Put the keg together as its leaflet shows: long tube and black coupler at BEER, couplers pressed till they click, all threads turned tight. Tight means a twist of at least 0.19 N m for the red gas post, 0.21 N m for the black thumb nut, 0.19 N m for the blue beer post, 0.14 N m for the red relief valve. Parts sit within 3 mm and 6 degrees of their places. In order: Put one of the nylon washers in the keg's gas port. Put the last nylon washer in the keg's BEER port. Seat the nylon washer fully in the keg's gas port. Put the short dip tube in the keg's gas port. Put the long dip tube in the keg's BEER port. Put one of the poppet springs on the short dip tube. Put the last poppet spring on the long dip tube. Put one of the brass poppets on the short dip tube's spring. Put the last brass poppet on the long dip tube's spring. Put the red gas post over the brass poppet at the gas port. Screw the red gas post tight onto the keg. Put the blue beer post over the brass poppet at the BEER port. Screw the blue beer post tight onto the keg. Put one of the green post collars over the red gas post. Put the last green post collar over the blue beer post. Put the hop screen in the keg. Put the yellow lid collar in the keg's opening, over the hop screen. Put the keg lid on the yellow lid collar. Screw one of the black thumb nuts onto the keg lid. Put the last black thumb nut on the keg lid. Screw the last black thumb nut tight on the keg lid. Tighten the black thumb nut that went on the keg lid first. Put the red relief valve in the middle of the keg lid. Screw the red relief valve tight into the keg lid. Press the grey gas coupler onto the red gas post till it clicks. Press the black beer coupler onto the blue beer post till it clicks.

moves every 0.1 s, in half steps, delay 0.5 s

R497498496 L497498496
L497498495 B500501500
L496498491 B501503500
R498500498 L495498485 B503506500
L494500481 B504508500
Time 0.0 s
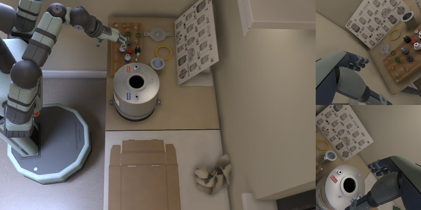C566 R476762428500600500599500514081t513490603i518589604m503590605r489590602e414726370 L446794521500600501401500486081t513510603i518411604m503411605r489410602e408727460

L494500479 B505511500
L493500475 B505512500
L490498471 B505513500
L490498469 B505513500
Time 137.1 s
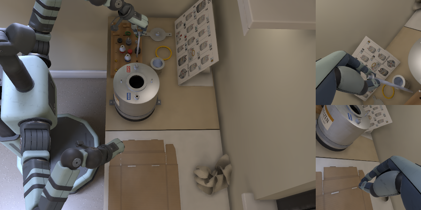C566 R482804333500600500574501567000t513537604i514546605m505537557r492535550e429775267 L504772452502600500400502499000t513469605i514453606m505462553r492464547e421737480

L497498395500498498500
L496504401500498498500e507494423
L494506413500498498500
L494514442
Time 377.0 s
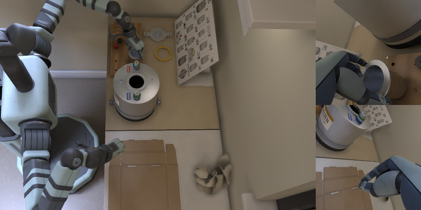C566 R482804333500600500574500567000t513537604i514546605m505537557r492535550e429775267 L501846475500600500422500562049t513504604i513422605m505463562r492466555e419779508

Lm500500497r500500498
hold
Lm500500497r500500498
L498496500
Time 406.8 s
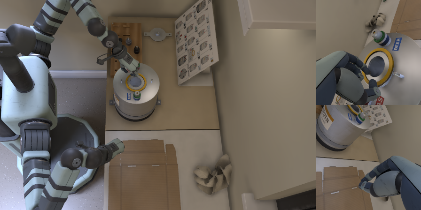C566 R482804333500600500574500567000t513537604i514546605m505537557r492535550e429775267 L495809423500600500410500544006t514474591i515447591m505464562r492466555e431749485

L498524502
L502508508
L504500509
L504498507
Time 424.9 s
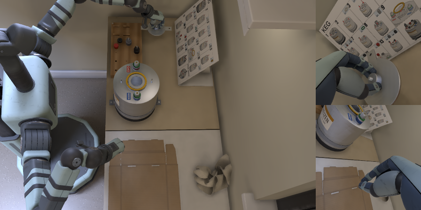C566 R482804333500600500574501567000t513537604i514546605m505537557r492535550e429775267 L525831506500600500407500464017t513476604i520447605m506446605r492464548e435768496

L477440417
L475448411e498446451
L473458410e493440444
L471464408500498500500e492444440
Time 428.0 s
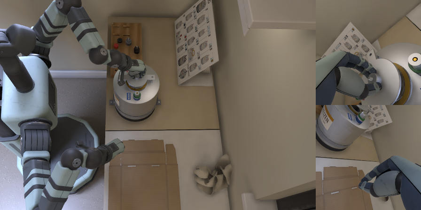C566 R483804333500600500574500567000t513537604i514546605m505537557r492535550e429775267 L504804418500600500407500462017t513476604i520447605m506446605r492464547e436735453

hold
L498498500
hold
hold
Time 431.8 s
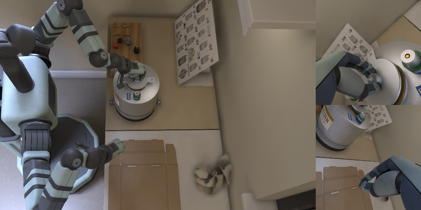C566 R483804332500600500574500567000t513537604i514546605m505537557r492535550e429775267 L504808417501600502406501465017t513476604i520447605m506446605r492464547e438736451

hold
hold
hold
hold
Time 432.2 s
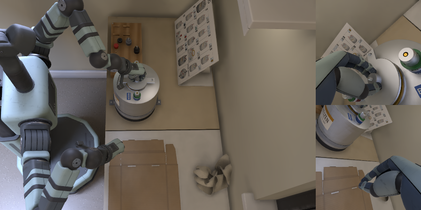C566 R482804332500600500574500567000t513537604i514546605m505537557r492535550e429775267 L504809417501600502406502465017t513476604i520447605m506446605r492464547e438736451

L496498503500498500500
L495498503500496500500
L494500501500496500500
L494500499
L496500499
L500500498
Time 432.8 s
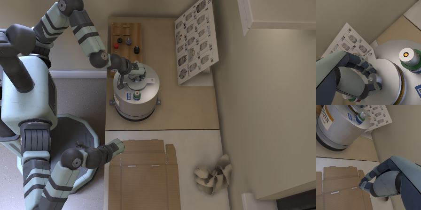C566 R482804332500600500574500567000t513537604i514546605m505537557r492535550e429775267 L504809417501600502406501465017t513476604i520447605m506446605r492464547e438736451

hold
L500500502
hold
L496500503
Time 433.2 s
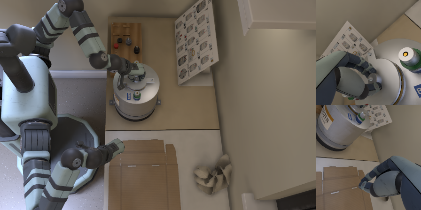C566 R483804332500600500574500567000t513537604i514546605m505537557r492535550e429775267 L503810417501600502407501463017t513476604i520447605m506446605r492464547e438736450

hold
hold
L496502501t502489497i499505499m499506498
L496502501500498500500t500498500i500501500m500501500
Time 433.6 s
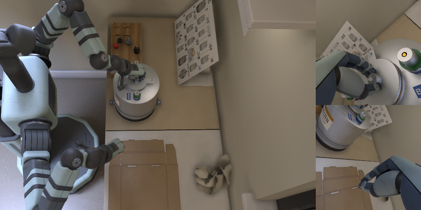C566 R482804333500600500574500567000t513537604i514546605m505537557r492535550e429775267 L504810417501600502407501463017t513476604i520447605m506446605r492464547e439736450

Lt500501500i500499500m500499500
L496502503500498500500
L496502503500498500500t500501500i500499500m500500499
L496500503500496500500t500501500m500499500
Lt500504500i500496500m500496500
L498496500t500509500i499491500m500491500r500501503
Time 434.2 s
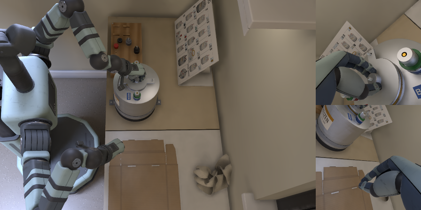C566 R482804333500600500574500567000t513537604i514546605m505537557r492535550e429775267 L504810417501600502407501462018t513476604i520447606m505445606r492464547e439736450

L498484500t500513499i499486499m500490499r500501504
L496468503t500513500i500487500m500489500r500501505
L494454511t500508500i500492500r500501505
L489446525500504500500t500503500m500496500r500501504
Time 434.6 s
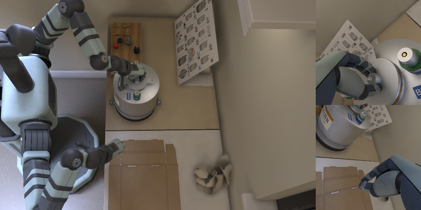C566 R482804332500600500574500567000t513537604i514546605m505537557r492535550e429775267 L503810417500600502408501460021t513478604i520445606m505443606r492464547e439736449

L478454550500516500500
L466468574498528500500
L463484587498534500500
L463498587498536500500
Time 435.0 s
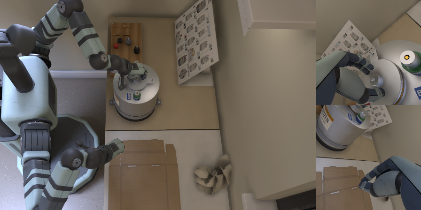C566 R483804332500600500574500567000t513537604i514546605m505537557r492535550e429775267 L503806417500600502408501460047t512491604i520431605m506432605r492465552e436734450

L466514581500538502500e454546614
L468528570500538502500
L471544559500538500500
L476554552498538500500
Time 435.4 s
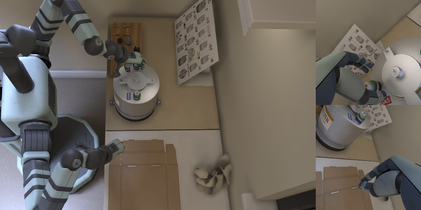C566 R482804332500600500574500567000t513537604i514546605m505537557r492535550e429775267 L499798426501600502404501471050t512492604i520429605m506430605r492466555e428732462

L480564541498538502500
L484570532500538500500
L489572525500538500500
L490574520500538500500
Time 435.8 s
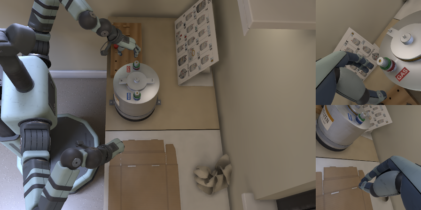C566 R482804333500600500574500567000t513537604i514546605m505537557r492535550e429775267 L492801444501600501400501498050t512492604i520429605m506429605r492466555e417741487

L491576518498538500500
L491580516498538500500
L491586516500538500500
L493590514500536500500
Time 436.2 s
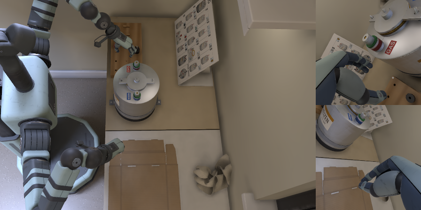C566 R482804333500600500574500567000t513537604i514546605m505537557r492535550e429775267 L488815454501600501404501527050t512492604i520429605m506429605r492466555e411756502

L494590509498534500500
L495584507498528500500
L497566505500518500500
L498546500
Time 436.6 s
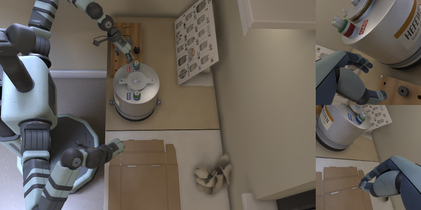C566 R482804333500600500574500567000t513537604i514546605m505537557r492535550e429775267 L486832458500600500415500553050t512492604i520429605m506429605r492466555e410769508

L498524498
hold
hold
hold
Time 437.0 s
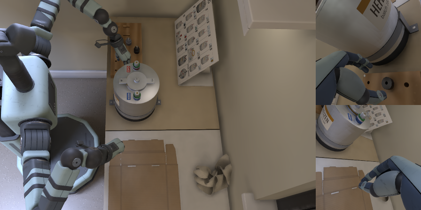C566 R482804333500600500574500567000t513537604i514546605m505537557r492535550e429775267 L485852461500600500431500572050t512492604i520429605m506429605r492466555e413776510

hold
hold
hold
L500498498
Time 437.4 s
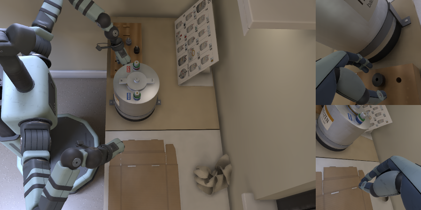C566 R482804333500600500574500567000t513537604i514546605m505537557r492535550e429775267 L485859461500600500433500574050t512492604i520429605m506429605r492466555e416778509

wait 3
L498508498t500495500i500503500m500503500
L500516498t500494500i500505500m500505500
L502518498t500494500m500505500
L502516500t500495500i500505500m500505500
L498512500t500496500i500505500m500505500
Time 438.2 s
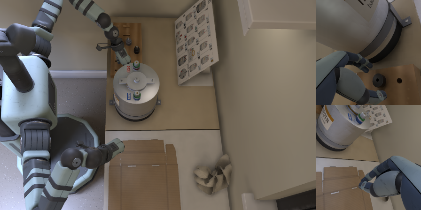C566 R482804333500600500574500567000t513537604i514546605m505537557r492535550e429775267 L485859461500600500433500574050t512492604i520429605m506429605r492466555e416778509

L498508500t500496500i500505500m500505500e502512502
Li500506500m500505500e500510502
L498500500500502498500t500497500i500506500m500505500
Lt500497500i500506500m500505500
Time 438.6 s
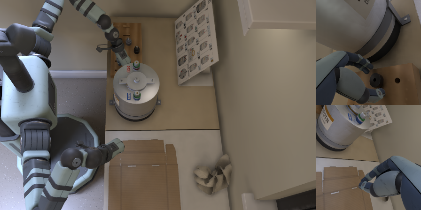C566 R482804333500600500574500567000t513537604i514546605m505537557r492535550e429775267 L486862460500600500433500574040t513487604i520434606m506434605r492466555e418779509

L498498498500502500500t500497500i500506500m500505500
Lt500497500i500506500m500505500
L498500500500502500500t500501500i500506500m500505500
L498500500t500498499i500502499m500501499
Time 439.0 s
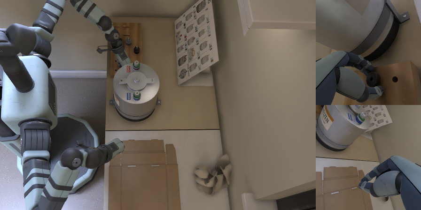C566 R482804333500600500574500567000t513537604i514546605m505537557r492535550e429775267 L486864460500600500433500574030t513483604i520440606m505440605r492466555e418780509

L498500500500502500500t501491498i499503498m500502498r500500499
Lt502484497i499504498m500503498r500500497
Lt502484497i499506498m499505498
Lt501486497i499508498
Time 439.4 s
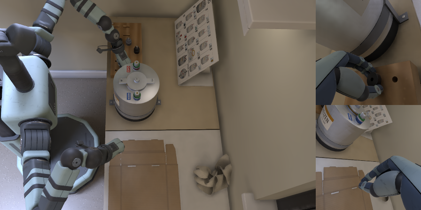C566 R482804333500600500574500567000t513537604i514546605m505537557r492535550e429775267 L486864460500600500434500575024t513481604i520446606m505445606r492466555e418780509

Lm500506498r500500498
L498496500m500506498r500500498
L498480500r500500498
L498460500
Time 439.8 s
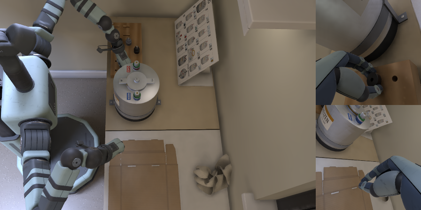C566 R482804333500600500574500567000t513537604i514546605m505537557r492535550e429775267 L486864460500600500435500576021t513479604i520446605m506446605r492466553e418780509

L498440500500502500500r500500498
L498426498
L497412496500504500500
L497404495502504500500r500499499
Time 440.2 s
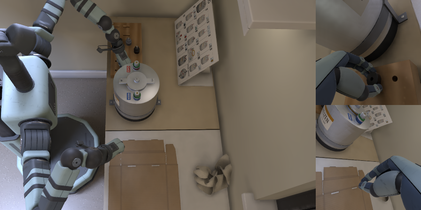C566 R482804333500600500574501567000t513537604i514546605m505537557r492535550e429775267 L485863460500600500435500576020t512479604i520446606m505446605r492466551e417779509

L498400490502506502500
L499400484500506502500
L499402476500506500500i499509497r500499499
L497406466502506500500
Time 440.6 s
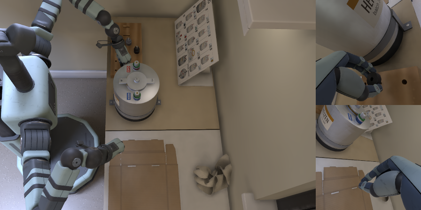C566 R482804333500600500574501567000t513537604i514546605m505537557r492535550e429775267 L486849460500600500436500577020t512479604i520446606m505446605r492466549e413774509

L498414451e514458477
L500422439500504500500
L500436429500506502500
L499444418500506500500
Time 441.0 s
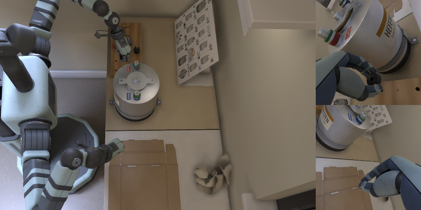C566 R482804333500600500574500567000t513537604i514546605m505537557r492535550e429775267 L486827457500600500439500579020t512479604i520446606m505446605r492465548e411765506

L497460409500506500500
L499476406500506500500
L498492413
L498504423498502500500
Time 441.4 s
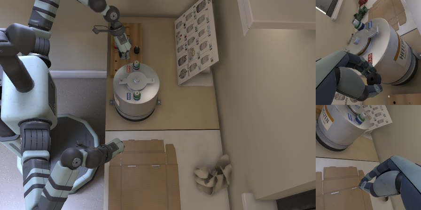C566 R482804333500600500574501567000t513537604i514546605m505537557r492535550e429775267 L486809446500600500442500582020t512479604i521447605m505447605r492464547e415755500

L498516449
L499522476
L498516492
hold
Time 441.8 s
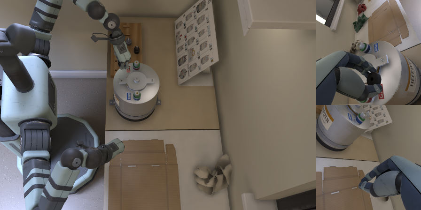C566 R482804333500600500574500567000t513537604i514546605m505537557r492535550e429775267 L486801426500600501446499584020t512479604i521447605m505447605r492464547e422747490

Lt503486497m500505499r500499499
hold
hold
hold
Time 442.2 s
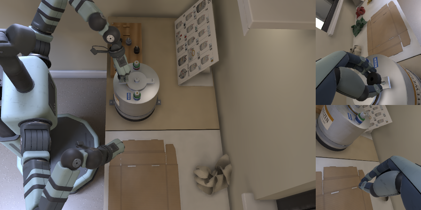C566 R483804332500600500574500567000t513537604i514546605m505537557r492535550e429775267 L487805415500600500446500584020t512479604i521447605m505447605r492464547e427747487

L496500503
L497500505
hold
hold
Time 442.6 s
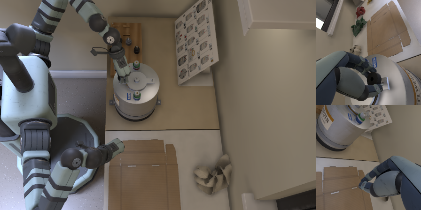C566 R482804333500600500574500567000t513537604i514546605m505537557r492535550e429775267 L487805415500600500446500584020t513479604i521447605m505447605r492464547e427747487

hold
L498500500500502498500
L498502502501502496500
L499504504501500494500
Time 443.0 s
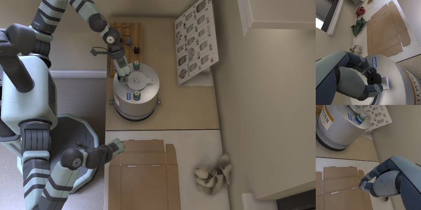C566 R482804333500600500574500567000t513537604i514546605m505537557r492535550e429775267 L487805416500600500446500584020t513479604i521447605m505447605r492463546e426747487

L501504504500500492500
L500504502
L498504502
L498504500
L498504500
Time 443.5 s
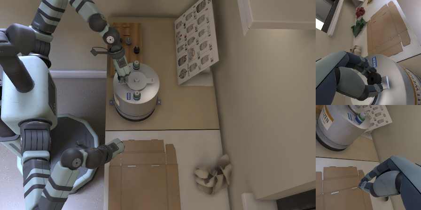C566 R482804333500600500574500567000t513537604i514546605m505537557r492535550e429775267 L487806416501600500447500585020t513479604i521447605m505447605r492463546e426747487

L498504500e505508503
L496504501
L498500500
hold
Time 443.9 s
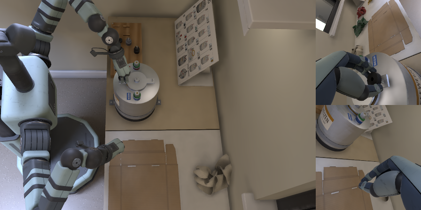C566 R482804333500600500574500567000t513537604i514546605m505537557r492535550e429775267 L487807416505600500447502585020t513479604i521447605m505447605r492463546e426747488

hold
hold
L496500503
hold
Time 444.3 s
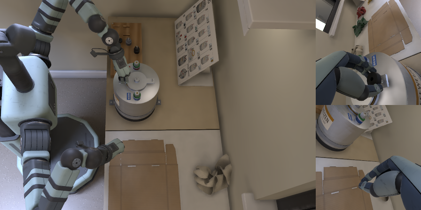C566 R482804333500600500574500567000t513537604i514546605m505537557r492535550e429775267 L487807416505600500447502585020t513479604i521447605m505447605r492463546e427748488

hold
L498494500
L498490500
L498490500
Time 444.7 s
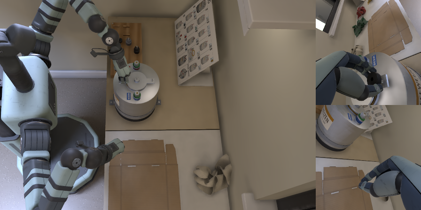C566 R482804333500600500574500567000t513537604i514546605m505537557r492535550e429775267 L487807416505600501447502585020t513479604i521447605m505447605r492463546e427748488

hold
hold
hold
hold
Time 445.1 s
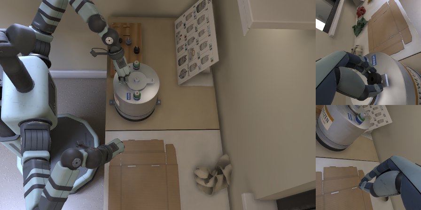C566 R482804333500600500574500567000t513537604i514546605m505537557r492535550e429775267 L487807416504600501447502585020t513479604i521447605m505447605r492463546e426748488

Lt501486496i498509498m500504498
L498500500504500499500
L498502500506500499500
L498504500
L496504501
L496504503
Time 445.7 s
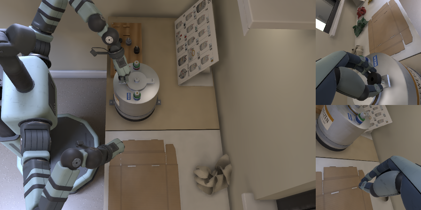C566 R482804333500600500574500567000t513537604i514546605m505537557r492535550e429775267 L487806416504600500447502585020t513479604i521447605m505447605r492463546e426748488

L496504503
L498504502
L498506500
L498498500
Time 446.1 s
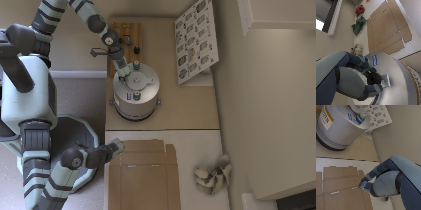C566 R482804332500600500574500567000t513537604i514546605m505537557r492535550e429775267 L487806416505600503447500585020t513479604i520446606m505446605r492463546e426747487

hold
hold
hold
hold
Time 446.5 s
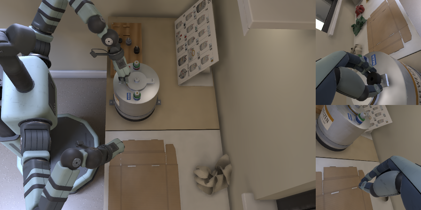C566 R482804333500600500574500567000t513537604i514546605m505537557r492535550e429775267 L487807416505600503447500585020t512479604i520446606m505446605r492464546e427747487

hold
L498494502
L498488502
hold
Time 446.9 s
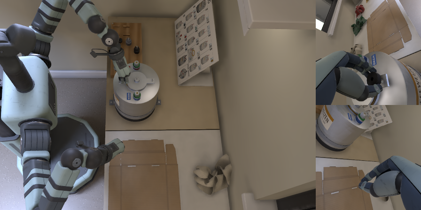C566 R483804333500600500574500567000t513537604i514546605m505537557r492535550e429775267 L487807416505600503447500585020t512479604i520447606m505446605r492463546e427747487

L496496501
hold
hold
hold
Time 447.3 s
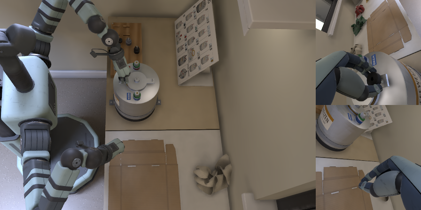C566 R482804333500600500574500567000t513537604i514546605m505537557r492535550e429775267 L487807416505600503447500585020t512479604i520447606m505446605r492463546e426747487

L498500500498500500500
L498502500493500504500
L498504500491500504500
L498506502
hold
L496504501t503486497i498510497
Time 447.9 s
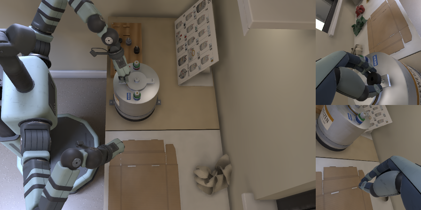C566 R482804333500600500574500567000t513537604i514546605m505537557r492535550e429775267 L487806416505600503447500585020t512479604i520447606m505446605r492464546e426747487

L496504499
L498504500
L498506500
L498498500
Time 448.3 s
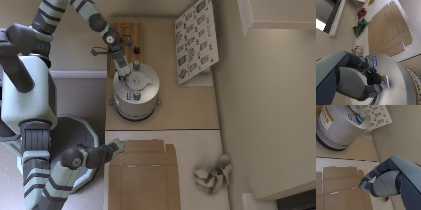C566 R483804333500600500574500567000t513537604i514546605m505537557r492535550e429775267 L487807416503600499447503585020t512479604i520447606m505446605r492463546e426749489

hold
L498500500
hold
hold
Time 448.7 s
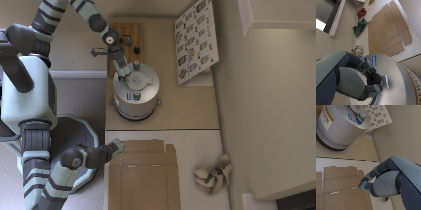C566 R482804333500600500574500567000t513537604i514546605m505537557r492535550e429775267 L487807416503600498447503585020t513479604i520447606m505447605r492463546e427749489

hold
L498494502
L498488502
hold
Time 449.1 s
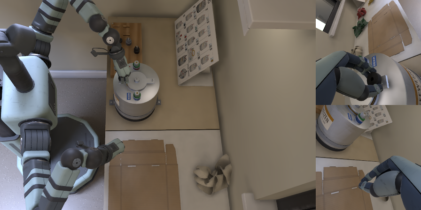C566 R482804333500600500574500567000t513537604i514546605m505537557r492535550e429775267 L487807416503600499447503585020t513479604i520447606m505447605r492463546e427749488

hold
L498498500
hold
hold
